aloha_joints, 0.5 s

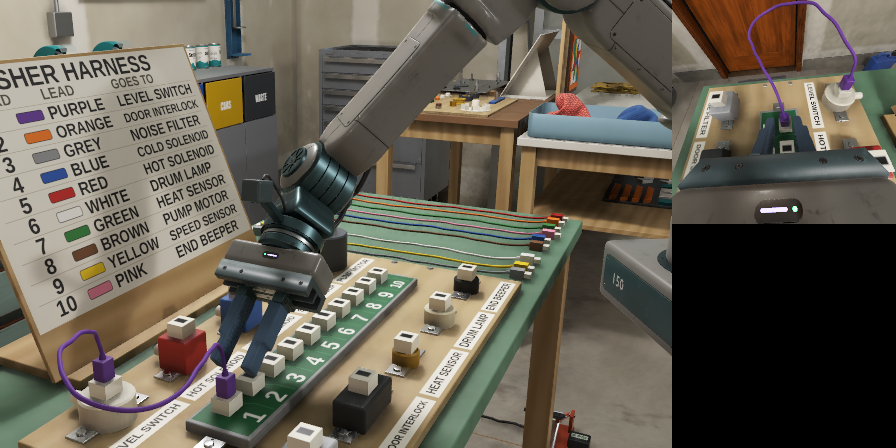R joints -14 48 -9 91 90 42 58, 712 220 72, 41 65 -64, 85 -53 0, 26. Torso joints 524. Base. Camera 673 870 417, -9 -95 -30, -100 9 0
[-0.242, 0.834, -0.162, 1.594, 1.573, 0.727, 1.012, 0.23, 0.524, 0.000, 0.000, 0.000]

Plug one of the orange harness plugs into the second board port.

[-0.238, 0.666, -0.271, 1.658, 1.369, 0.837, 1.119, 0.23, 0.524, 0.000, 0.000, 0.000]
